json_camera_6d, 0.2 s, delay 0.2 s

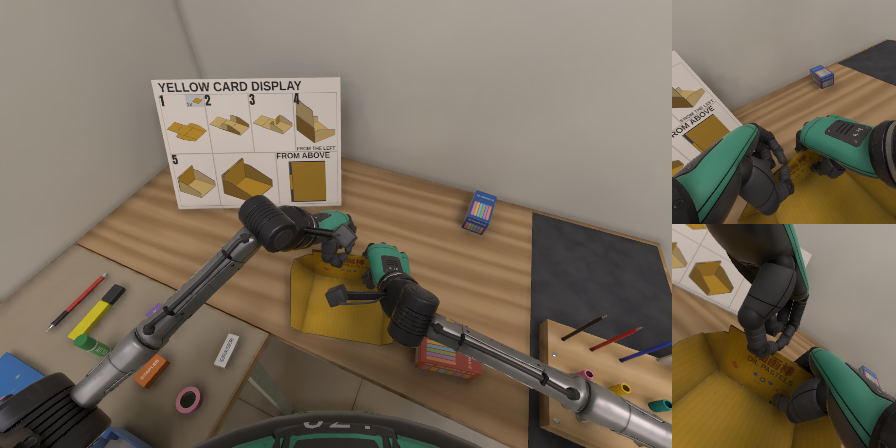R 62 101 614, -18 39 90, 8 -91 41, 4, tips 16 36 124, 21 55 125, 4 54 124, -12 53 121, -27 54 109. L 19 63 574, 28 70 66, -41 71 -57, 0, tips 18 -38 107, 19 -56 108, 7 -43 74, -9 -40 66, -22 -39 60. Base. Head 0 49. Camera 575, 0 -63 -78
{"right": {"position": [0.062, 0.101, 0.614], "rotation": [-0.981, -0.147, -0.128, 0.083, -0.909, 0.408], "gripper": 0.004, "thumb": [0.016, 0.036, 0.124], "index": [0.021, 0.055, 0.125], "middle": [0.004, 0.054, 0.124], "ring": [-0.012, 0.053, 0.121], "little": [-0.027, 0.054, 0.109]}, "left": {"position": [0.019, 0.063, 0.574], "rotation": [0.868, 0.115, -0.483, -0.412, 0.708, -0.573], "gripper": 0.000, "thumb": [0.018, -0.038, 0.107], "index": [0.019, -0.056, 0.108], "middle": [0.007, -0.043, 0.074], "ring": [-0.009, -0.040, 0.066], "little": [-0.022, -0.039, 0.060]}, "base": [0.000, 0.000, 0.000], "head": [0.001, 0.852]}

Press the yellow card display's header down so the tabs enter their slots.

{"right": {"position": [0.062, 0.101, 0.614], "rotation": [-0.981, -0.146, -0.127, 0.083, -0.909, 0.407], "gripper": 0.000, "thumb": [0.020, 0.076, 0.102], "index": [0.020, 0.031, 0.112], "middle": [0.005, 0.046, 0.120], "ring": [-0.012, 0.051, 0.121], "little": [-0.025, 0.052, 0.109]}, "left": {"position": [0.019, 0.070, 0.583], "rotation": [0.869, 0.113, -0.481, -0.411, 0.708, -0.575], "gripper": 0.000, "thumb": [0.018, -0.038, 0.107], "index": [0.019, -0.056, 0.108], "middle": [0.006, -0.044, 0.074], "ring": [-0.010, -0.040, 0.065], "little": [-0.021, -0.039, 0.060]}, "base": [0.000, 0.000, 0.000], "head": [0.001, 0.851]}
